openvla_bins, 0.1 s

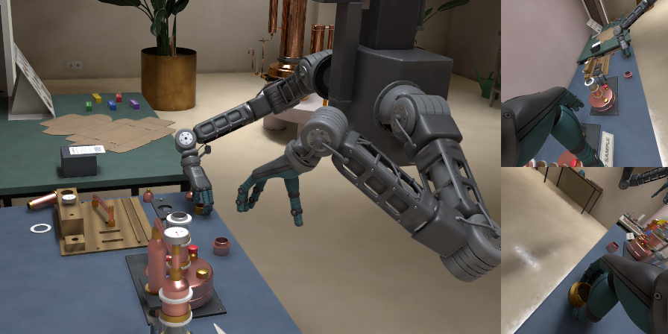R -158 132 2050, -6 94 35, 49 33 -81, 47, tips 15 15 125, 23 77 126, 6 77 125, -10 40 60. L 45 89 1259, -5 93 35, 81 24 -53, 96, tips 15 12 123, 21 -106 124, 4 -106 125, -13 -107 122. Base. Camera 851, 5 -94 -35

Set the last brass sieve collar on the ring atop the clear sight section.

128 125 127 128 128 128 86 128 128 128 128 128 128 128 128 128 128 128 127 128 128 128 128 128 128 255 128 128 128 128 128 128 128 128 128 128 128 128 128 128 128
